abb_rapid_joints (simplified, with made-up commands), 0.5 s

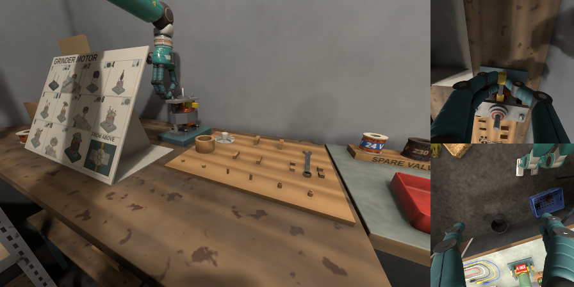R joints 79 111 -53 131 113 -88 -47, 304 -357 195, 0 0 -100, 0 100 0, 126, tips 0 -75 146, 12 74 147, -12 74 147. L joints 107 86 -113 55 -61 85 3, 466 597 148, -7 -3 -100, 95 31 -7, 8, tips 0 13 145, 12 -13 147, -12 -12 146. Torso joints 470. Base. Head 44 23. Camera 174 65 197, 66 65 -39, 70 -71 0
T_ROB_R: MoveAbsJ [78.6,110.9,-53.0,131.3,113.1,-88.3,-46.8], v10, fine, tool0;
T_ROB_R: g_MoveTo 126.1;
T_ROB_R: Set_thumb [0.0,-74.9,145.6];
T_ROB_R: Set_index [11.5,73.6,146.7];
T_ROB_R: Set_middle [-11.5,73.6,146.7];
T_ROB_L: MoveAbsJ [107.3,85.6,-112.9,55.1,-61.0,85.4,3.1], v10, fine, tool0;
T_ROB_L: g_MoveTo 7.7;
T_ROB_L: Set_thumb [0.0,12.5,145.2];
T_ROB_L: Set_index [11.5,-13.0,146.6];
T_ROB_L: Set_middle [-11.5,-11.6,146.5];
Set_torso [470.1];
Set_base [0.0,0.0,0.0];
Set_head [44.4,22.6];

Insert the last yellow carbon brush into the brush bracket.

T_ROB_R: MoveAbsJ [78.6,110.9,-53.0,131.2,113.1,-88.3,-46.8], v10, fine, tool0;
T_ROB_L: MoveAbsJ [105.2,85.4,-112.7,56.0,-60.7,82.9,3.4], v40, fine, tool0;
T_ROB_L: g_MoveTo 0.0;
T_ROB_L: Set_thumb [0.0,2.6,141.0];
T_ROB_L: Set_index [11.5,-3.8,143.3];
T_ROB_L: Set_middle [-11.5,-3.8,143.5];
